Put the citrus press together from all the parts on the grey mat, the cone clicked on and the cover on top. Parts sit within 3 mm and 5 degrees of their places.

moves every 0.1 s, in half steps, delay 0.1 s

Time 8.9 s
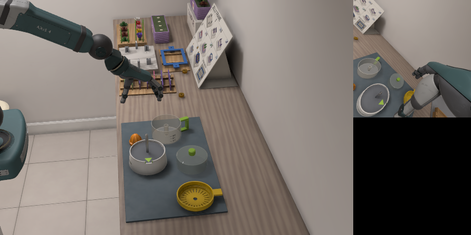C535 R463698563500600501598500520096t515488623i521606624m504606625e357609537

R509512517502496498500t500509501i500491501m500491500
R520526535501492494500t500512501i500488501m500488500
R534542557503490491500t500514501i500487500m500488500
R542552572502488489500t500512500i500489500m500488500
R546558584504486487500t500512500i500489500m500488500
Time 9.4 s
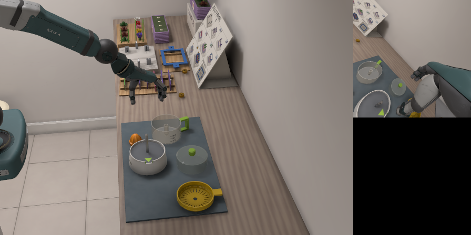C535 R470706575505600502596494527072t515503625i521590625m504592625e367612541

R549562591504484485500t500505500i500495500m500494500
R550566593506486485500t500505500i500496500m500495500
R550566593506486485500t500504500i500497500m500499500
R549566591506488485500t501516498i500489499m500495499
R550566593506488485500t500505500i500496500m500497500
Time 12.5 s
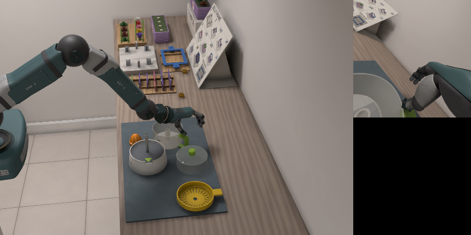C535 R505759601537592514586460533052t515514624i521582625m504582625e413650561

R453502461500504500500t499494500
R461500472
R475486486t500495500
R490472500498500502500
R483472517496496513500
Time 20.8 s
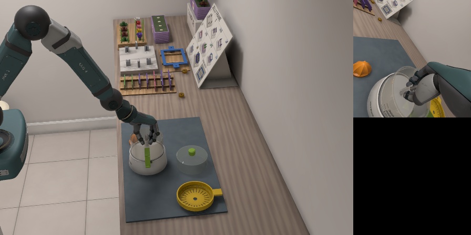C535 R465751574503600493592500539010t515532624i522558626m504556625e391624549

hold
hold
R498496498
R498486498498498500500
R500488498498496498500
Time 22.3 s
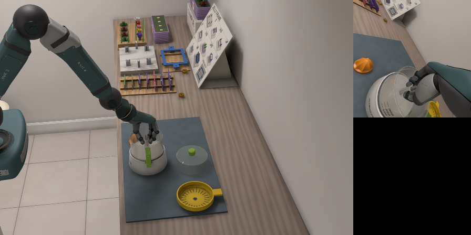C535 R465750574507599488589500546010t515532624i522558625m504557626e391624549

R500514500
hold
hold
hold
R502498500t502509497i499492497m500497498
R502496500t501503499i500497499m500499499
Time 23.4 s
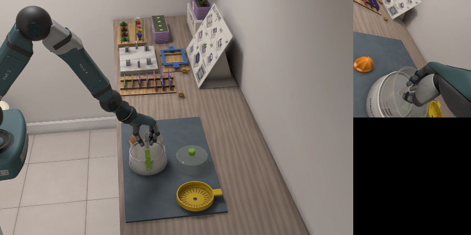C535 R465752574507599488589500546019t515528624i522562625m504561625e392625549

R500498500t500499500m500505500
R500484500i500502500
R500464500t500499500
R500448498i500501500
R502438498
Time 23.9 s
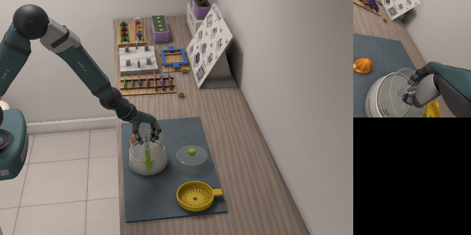C535 R465746574507599488589500546027t515526624i521568626m504568625e387621548

R526456475500508502500
R558486444502520502500
R581510424506528501500
R589524413506530501500
R588528409506528501500
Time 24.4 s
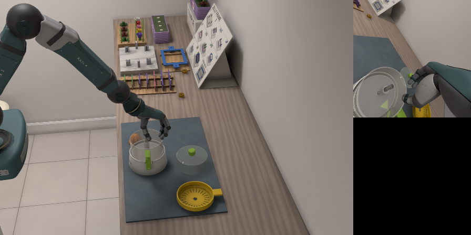C535 R478741562503599490595500531028t515525624i521568626m504568625e393624542

R590530408506528501500
R592532406506528501500
R592532406506526499500
R590536408506524499500
R587538411506522499500
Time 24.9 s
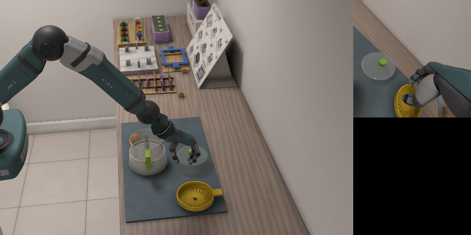C535 R503749538500600496600500506028t515525624i521568626m504568625e410640534

R580546416506520497500
R571552426504518497500
R549550450504512497500
R526546471502506498500
R510530488500502498500
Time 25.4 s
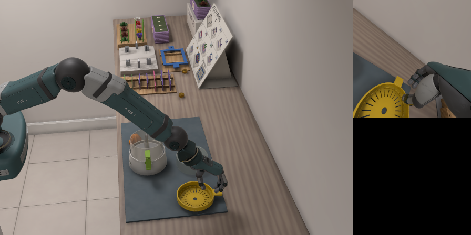C535 R521762520499600500599501490028t515525624i521568626m504568625e421658526

hold
hold
hold
R500514500t500503500i500496500m500497500
R500528500t500504500i500494500m500495500
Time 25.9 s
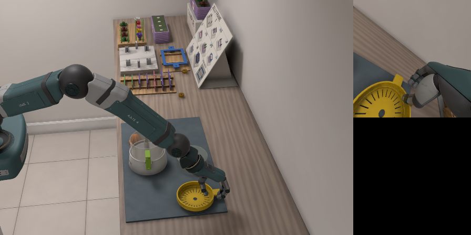C535 R522764519500600500599500490028t515525624i521568626m504568625e422659526

R500532500t500504500m500495500
R500526500t500503500i500494500m500495500
R500516502t500503500i500494500m500495500
Rt500503500i500494500m500495500
R500500500t499503500i500494500m500495500
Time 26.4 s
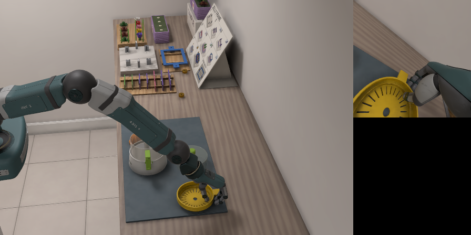C535 R522771520500600500599500490015t516530624i521560626m504561625e424664526

Rt499504500i500494500m500495500
Ri500496500m500495500
Rt500504500i500500499m500495500
Rt500504500m500496500
Rt500505500
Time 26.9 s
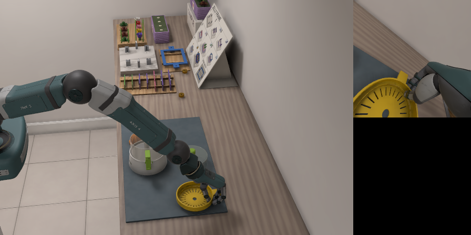C535 R522771520500600500599500490004t515535624i521554626m504553626e424664526

Rt500504499i500495499m500499499
Rt501511496i499489497m500496498
Rt502519492i498484494m501493496
Rt503522490i498484492
R500496500t502523491i499483493m500493497
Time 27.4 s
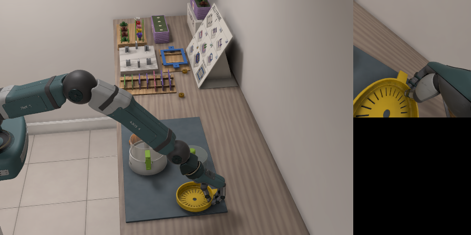C535 R522771520500600500599500490000t515537624i521553626m504550625e424664526

R498476502t501522491
R497452505
R490428512500498500500
R483414523500496500500
R474414537500494500500
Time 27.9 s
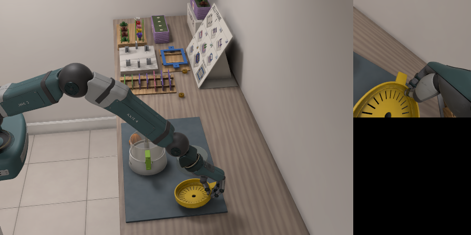C535 R520759521500600500600500490000t516538624i519551625m503549625e419653528

R464420551500492502500
R455430560500490502500t500522490
R448444569500488500500
R445456576500488500500
R442464580500486502500
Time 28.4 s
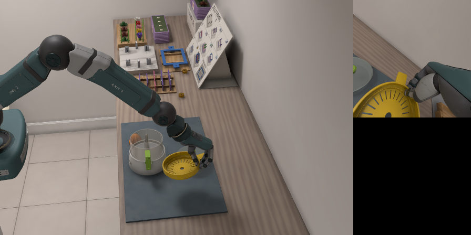C535 R508740537501600500600499500000t516538624i519551625m503549625e406635535

R441470583500486502500
R441474583500486502500t499522491
R441476585500484502500
R441478585500484502500
R441482583500484502500
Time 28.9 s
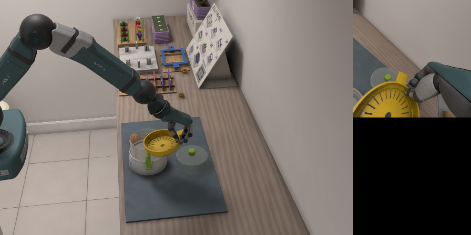C535 R492732558501600500599499514000t515538624i519551625m503549625e394625542

R444488578500484500500
R457502562500486500500
R474512541500492502500
R487510520500496502500
R495504509
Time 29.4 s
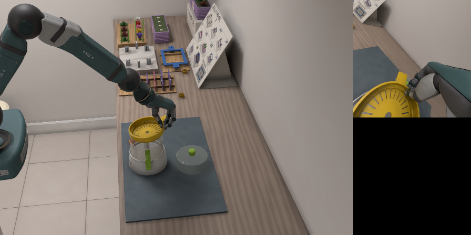C535 R481731573500600500597500525000t515538624i519551625m503549625e389622546

Rt498522490
hold
R500500502
R499504506
R498510511500498500500
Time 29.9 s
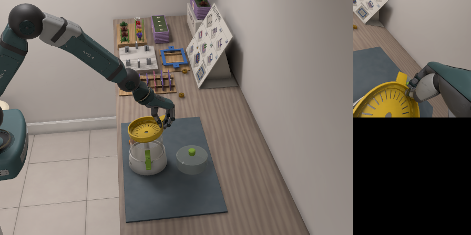C535 R480732575500600500597500526000t515538624i519551625m503549625e389622546

R497522509
R499532504
R500534500
R502530500
R502528500
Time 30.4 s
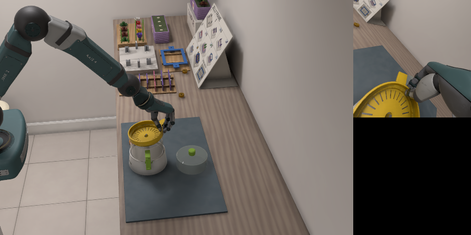C535 R480739576500600500596500527000t515538624i519551625m503549625e393625548

R502526500t498521491m502495497
R502516500
hold
hold
R500500500t498510496i500492497m500496498
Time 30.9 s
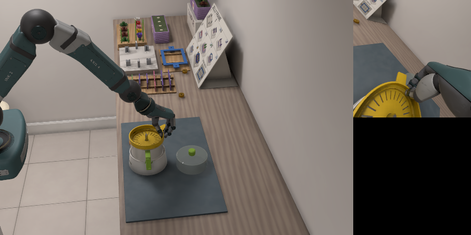C535 R481743576500600500596500527000t515539624i519552625m505550625e395627548

R500496500t500499500i500499500m499500500
Rt500498500i500502500m500502500
Rt500496500i500504500m500504500
Rt500491500i500514500m501514500
Rt500489500i501513499m500513500
Rt500495501i501508500
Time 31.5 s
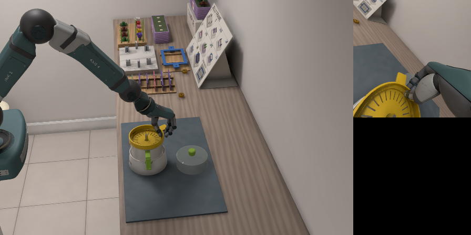C535 R481743576500600500596500527014t515531624i519561626m505559625e395627548

Ri501502500
R500496500t501495500i501506500m499507500
R500480500t501483500i501518500m499519500
R501466504502500498500t500482500i501518500
R500466522504496487500
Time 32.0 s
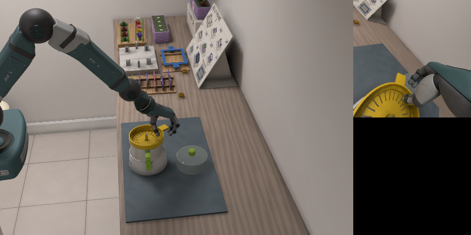C535 R481740576500600500596500527044t515518625i521577626m504577626e393625548

R502470540506492477500
R504482550509490470500
R506490552511490468500
R504496552511490470500
R504504548512492472500
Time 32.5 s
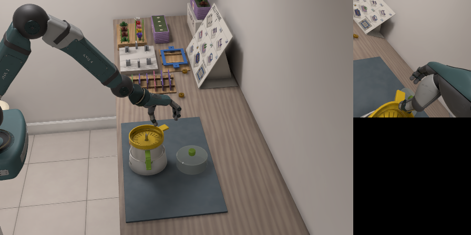C535 R482734586521597507592477532060t515509625i521584625m504584625e390624550

R502524536509494480500
R505538515504498489500
R522528488501504496500
R539508465502508498500
R539500451500512500500
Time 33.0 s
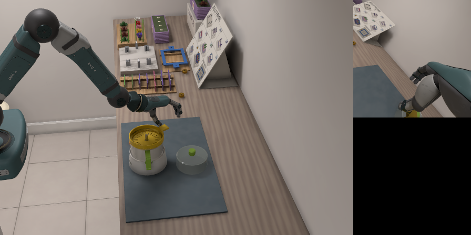C535 R487740592536592514586461532060t515509625i521584625m504584625e398630554

R531500442500512500500
R524498437500512498500
R514498435500512500500
R503500433500512500500
R493500434500512500500
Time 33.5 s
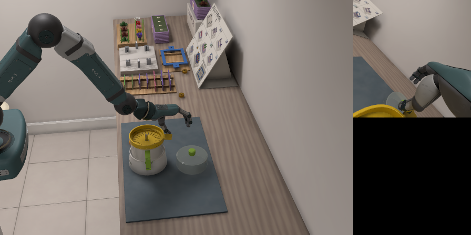C535 R493739577538592510589461523060t515509625i521584625m504584625e399630549

R481500436500510500500
R472500440500510500500
R464500443500510500500
R460500452498508500500
R460500466
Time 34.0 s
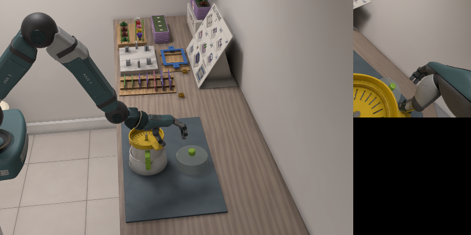C535 R488739561539592507591461514060t515509625i521584625m504584625e397627543

R468500477500504500500
R484500488
hold
hold
hold
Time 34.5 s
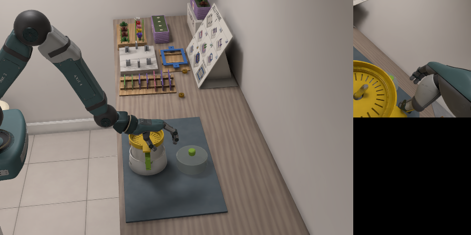C535 R481739555539592505591461511060t515509625i521584625m504584625e394625541

R504486499
R504474499
R482470499
R455476499
R435488498500498500500
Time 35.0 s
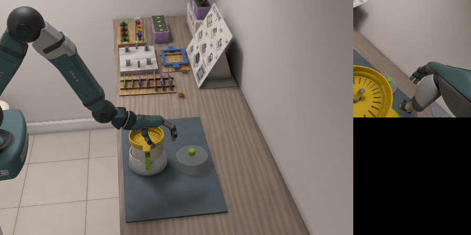C535 R479734555539592505591461511060t515509625i521584625m504584625e390622540

R429504497
R453526498
R486538498
R512528498
R523510494500502500500
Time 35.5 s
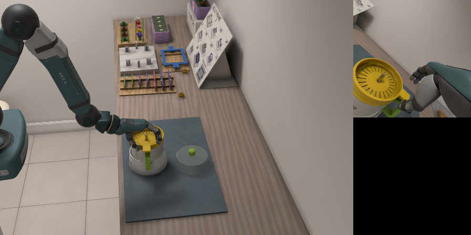C535 R468739555539592505591461512060t515509625i521584625m504584625e388621540

R515500495
hold
hold
R500500500
R500498498t500494500i500506500m500506500
R496488499t500491500i500509500m500509500
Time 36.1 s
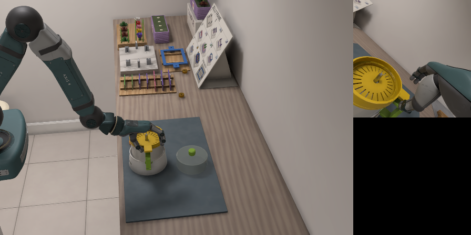C535 R470739554539592505591461511063t515508625i521586625m504585625e389621540

R494476499
R494478499
R497486505500498502500
R492482528499494506500
R484474553498488512500
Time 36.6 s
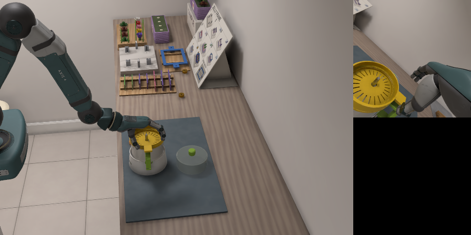C535 R469735555538592505592462512078t515500625i521593625m504593625e384619539

R474478579497480517500
R468492600495476521500
R467504611494474523500
R466512615492472526500
R465526611492474524500
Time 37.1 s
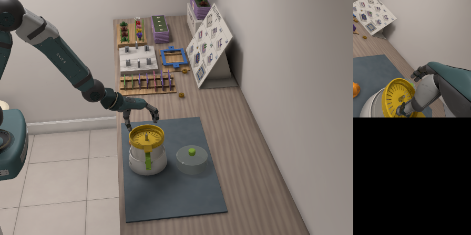C535 R459733582517598506592483535078t515500625i521593625m504593625e376616546

R467542607493476521500
R471566594493480517500
R476584577494484513500
R482590554495490509500
R489586530499494506500
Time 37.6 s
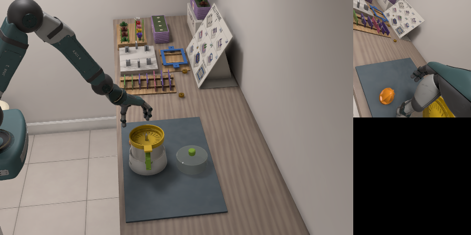C535 R452749602502600501586498551078t515500625i521593625m504593625e385622557

R494568515
R497548507500498500500
R498524502
hold
hold
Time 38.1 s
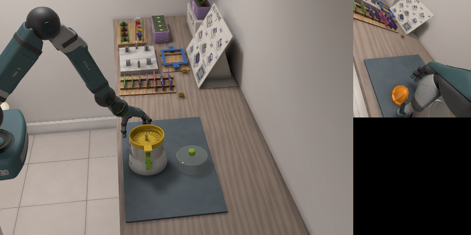C535 R451762605500600500585500553078t515500625i521593625m504593625e394632565

R500500498
R500504500t500504500i500494500m500494500
R500522500t500510500i500488500m500488500
R500540500t500510500i500488500m500488500
R500548500t500510500i500488500m500488500
R500542500t500509500i500488500m500488500
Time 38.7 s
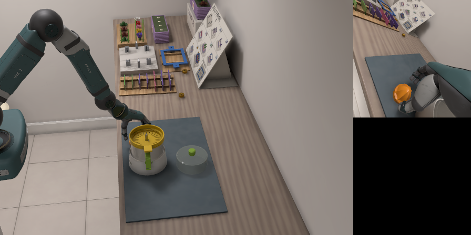C535 R451768605500600500585500553057t515509625i521581625m504581626e398637568

R500524498t500509500i500488500m500488500
R500508498t500509500i500493500m500494500
Rt500505499i500497499m500499499
Rt500506499
hold
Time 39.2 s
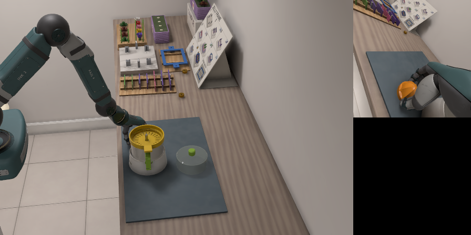C535 R451773605500600500585500553043t515515625i522573625m504573625e400639569

Rt500505499
hold
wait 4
R498478500
R498450500
R500420500t501506500i499495500m500496500
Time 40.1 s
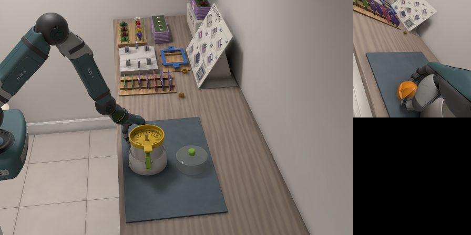C535 R451767605500600500585500553041t515516624i522572625m504572625e397635567

R500402498t501507500i499494500
R500394498t501509499i499493499m501495499
R501394496500502500500t501511499i500492499m501495499
R510404476500506500500t501513498i500491498m500494498
R523420452500512500500t501514498i500491498
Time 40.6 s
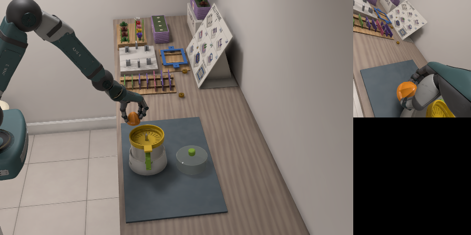C535 R452740603501600500586499551039t515516624i521570626m504570625e381620556

R535452427500518502500t501516498i499490498
R542480408498522502500
R545494403498522500500t501518497i499489498m501493499
R541498406500522498500
R532506424500518500500t501520496i500488497m501492498
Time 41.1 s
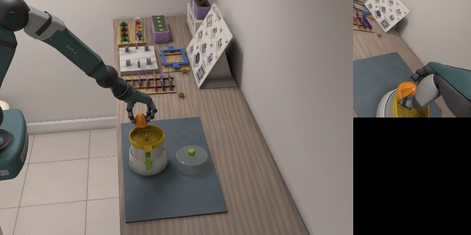C535 R462733581500600500594500533039t515517625i521570626m504570626e379617547

R524512447500512500500
R514508471t501522496i500487496
hold
Rt501524495i499486496m500491497
R500502498500500500500
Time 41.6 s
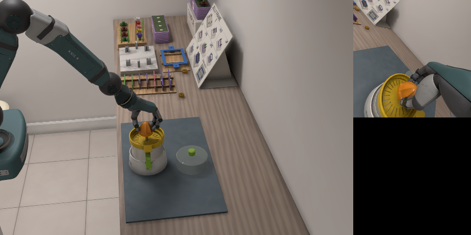C535 R465734574500600500596500528038t515517625i522570625m504570626e381618545

Rt502526494i499485496m500490496
R502504502
R504510501t503528493i499483495m500489496
R504520501
R502526500t503530493i499482495
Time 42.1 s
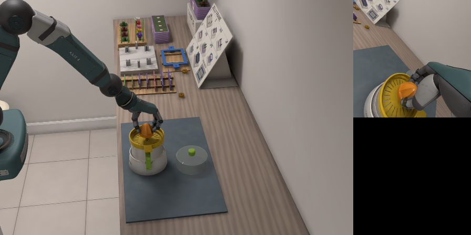C535 R466737574500600500596500528038t515517624i522569625m503570626e382618545

R500528500
R500530500t503532491i499481494m501488495
R502528500
R500526500t503534490i499480493m501487495
R498530498t503536489m501488496
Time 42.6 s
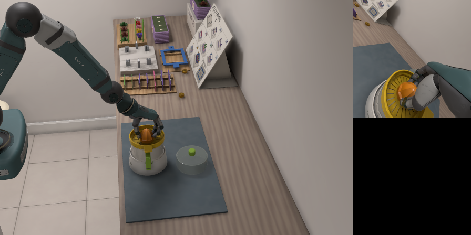C535 R466743574501600500596499528038t516516625i522568625m503569625e387621547

R498538498i498479493
R498538500
Rt503539489i498479493m501488497
R498526498
R498514498
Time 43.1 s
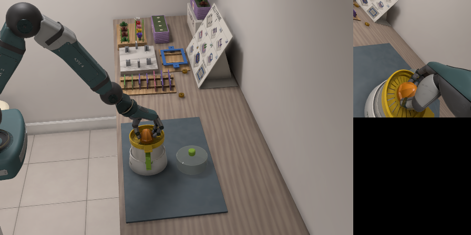C535 R466743574501600500596499528038t515515624i522568625m504569624e388621547

R498506498
R498496498
R500496500
Ri498476492m501486495
hold
hold
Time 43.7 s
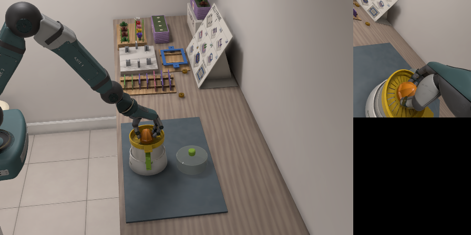C535 R466743574500600500596500528037t516517624i521569625m504570625e387621547

R500500500t501520496i500488497m500493498
R500502500t500501500i501500500m501500500
R500504500t500498500i500502500m500502500
Rt500496500i500504500m500505500
Rt500494499i499509499m500510500
Rt500496500i499510500m500509500
Rt499500500m500505500
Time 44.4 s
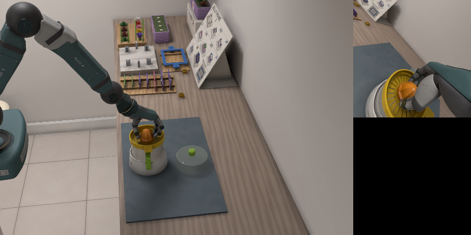C535 R466743574500600500596500528051t516511624i521576625m504577625e387621547

R500488500t500504500i500501500m501500500
R500462500t500505500i500498500m500499500
R514444498m500499500
R540440496500502500500
R570462495500504500500
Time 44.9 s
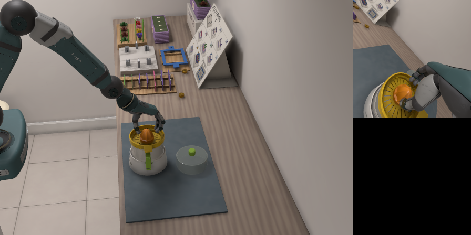C535 R468734574500600500596500527049t516514624i521579625m504579625e383618545

R600504494500506500500
R616536491500508500500
R620546491500508500500
R608556491500506498500
R582572493500504498500
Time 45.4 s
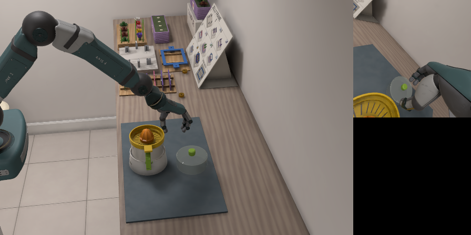C535 R494737572499600500598501522049t516515624i521579625m504579625e399630547

R552576496
R524564496
R506544497
hold
R500504500
